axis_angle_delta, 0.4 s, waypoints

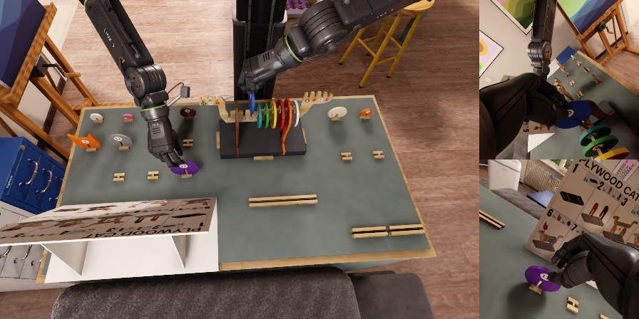R 620 -223 115, 7 23 -97, 99 6 9, 15, tips 12 26 105, 20 53 106, 5 53 105, -8 34 55, -18 33 50. L 495 -40 242, 1 -12 -99, -11 99 -12, 1, tips 12 -32 104, 20 -46 105, 6 -46 105, -9 -35 47, -18 -35 43. Base. Camera 931 -64 710, -46 0 -89, -3 100 1

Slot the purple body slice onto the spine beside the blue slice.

right position: 0.0 0.1 0.0; gripper: 1.5; thumb: 0.0 0.0 0.0; index: 0.0 0.0 0.0; middle: 0.0 0.0 0.0; ring: 0.0 0.0 -0.1; little: 0.0 0.0 -0.1
left position: 0.0 0.0 -0.5; rotation: -0.35 -0.94 -0.02 0.2; gripper: 0.0; thumb: 0.1 -1.2 -0.4; index: -0.2 0.6 -0.3; middle: -0.1 0.6 -0.3; ring: 0.0 0.0 0.0; little: 0.0 0.0 0.0
base: 0.0 0.0 0.0
